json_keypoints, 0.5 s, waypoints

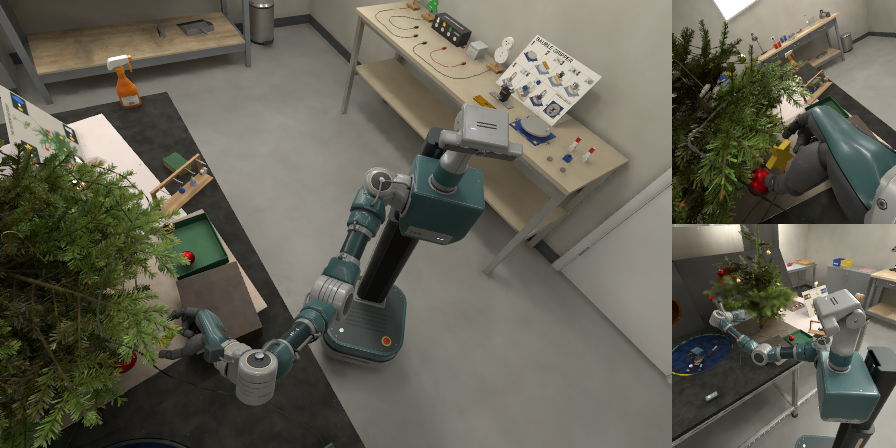R 593 -536 361, 24 -87 -43, -96 -26 0, 38, tips 15 10 125, 15 82 125, 6 43 74, -10 40 66, -21 39 60. Base. Camera 806 -261 1137, -61 0 -80, -19 97 15
{"arm": {"points": [564.6, -431.3, 412.7, 621.2, -528.0, 360.8, 565.2, -543.3, 360.7], "thumb": [15.1, 9.9, 124.8], "index": [15.4, 82.4, 125.5], "middle": [5.9, 43.5, 74.4], "ring": [-9.7, 39.9, 65.8], "little": [-21.2, 38.8, 59.7]}, "base": [0.0, 0.0, 0.000]}

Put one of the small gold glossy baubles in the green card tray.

{"arm": {"points": [497.1, -396.2, 414.3, 560.1, -489.5, 365.9, 513.3, -507.3, 365.2], "thumb": [15.1, 14.9, 124.8], "index": [15.4, 77.9, 125.5], "middle": [6.0, 43.5, 73.8], "ring": [-9.7, 40.1, 65.9], "little": [-21.0, 38.7, 59.7]}}
